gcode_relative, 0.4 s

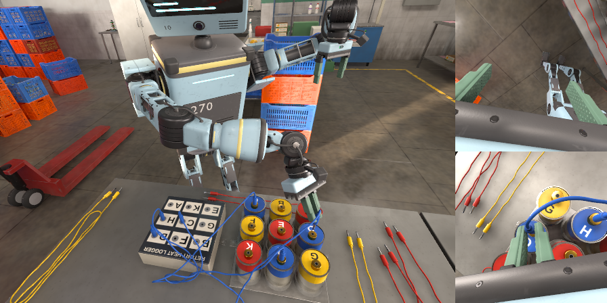R 654 43 206, 55 6 -83, 12 -99 1, 12. L 328 377 439, 1 0 -100, 0 -100 0, 110. Base. Camera 904 -326 710, -74 35 -58, 45 89 -4

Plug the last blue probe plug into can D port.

T1 G91 G1 X0.6 Y1.0 Z-2.4 A0.0 B0.0 C0.0 S0.3
